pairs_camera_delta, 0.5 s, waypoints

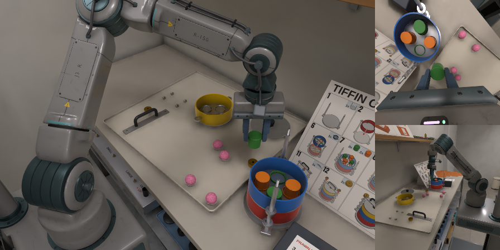R 171 27 719, 8 76 65, -99 -1 14, 34. Base. Camera 668, -5 -76 -64

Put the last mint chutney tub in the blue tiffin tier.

position x=+61 y=+42 z=-32 rotation rx=-0.3 ry=+2.7 rz=+2.3 grip=-2 | base forward=+0 left=+0 turn_left=+0.0
